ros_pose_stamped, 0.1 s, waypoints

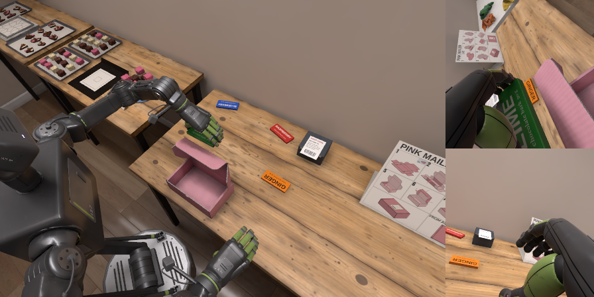R 467 -297 1098, 46 45 -76, 81 14 57, 64, tips 16 7 125, 21 86 125, 4 86 125, -13 86 122, -27 89 109. L 513 99 1109, 17 9 -98, -52 85 -2, 96, tips 15 22 117, 22 -115 119, 4 -114 120, -13 -114 118, -28 -106 101. Base. Camera 395 -516 1842, 18 58 -80, 92 -39 -8
right_pose: {position: {x: 0.4671, y: -0.2968, z: 1.0978}, orientation: {x: 0.559, y: 0.754, z: 0.341, w: 0.054}}
right_gripper: {position: 0.0639}
right_thumb: {thumb_x: 0.0155, thumb_y: 0.0073, thumb_z: 0.1246}
right_index: {index_x: 0.0212, index_y: 0.0861, index_z: 0.1253}
right_middle: {middle_x: 0.0041, middle_y: 0.0863, middle_z: 0.1250}
right_ring: {ring_x: -0.0128, ring_y: 0.0864, ring_z: 0.1218}
right_little: {little_x: -0.0272, little_y: 0.0886, little_z: 0.1092}
left_pose: {position: {x: 0.5135, y: 0.0993, z: 1.1094}, orientation: {x: -0.272, y: 0.957, z: 0.018, w: 0.095}}
left_gripper: {position: 0.0960}
left_thumb: {thumb_x: 0.0155, thumb_y: 0.0221, thumb_z: 0.1174}
left_index: {index_x: 0.0220, index_y: -0.1150, index_z: 0.1191}
left_middle: {middle_x: 0.0041, middle_y: -0.1144, middle_z: 0.1204}
left_ring: {ring_x: -0.0126, ring_y: -0.1136, ring_z: 0.1181}
left_little: {little_x: -0.0281, little_y: -0.1058, little_z: 0.1013}
base: {forward: 0.0000, left: 0.0000, turn_left: 0.000}

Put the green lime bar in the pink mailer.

right_pose: {position: {x: 0.4677, y: -0.2968, z: 1.0980}, orientation: {x: 0.560, y: 0.754, z: 0.341, w: 0.054}}
right_thumb: {thumb_x: 0.0163, thumb_y: 0.0072, thumb_z: 0.1238}
right_index: {index_x: 0.0212, index_y: 0.0865, index_z: 0.1252}
right_middle: {middle_x: 0.0042, middle_y: 0.0864, middle_z: 0.1250}
right_ring: {ring_x: -0.0128, ring_y: 0.0865, ring_z: 0.1218}
right_little: {little_x: -0.0271, little_y: 0.0886, little_z: 0.1092}
left_pose: {position: {x: 0.4869, y: 0.0829, z: 1.1086}, orientation: {x: -0.287, y: 0.954, z: 0.018, w: 0.089}}
left_thumb: {thumb_x: 0.0127, thumb_y: 0.0189, thumb_z: 0.1184}
left_index: {index_x: 0.0222, index_y: -0.1053, index_z: 0.1229}
left_middle: {middle_x: 0.0034, middle_y: -0.1114, middle_z: 0.1213}
left_ring: {ring_x: -0.0126, ring_y: -0.1077, ring_z: 0.1200}
left_little: {little_x: -0.0282, little_y: -0.1075, little_z: 0.1000}
base: {forward: 0.0000, left: 0.0008, turn_left: 0.000}
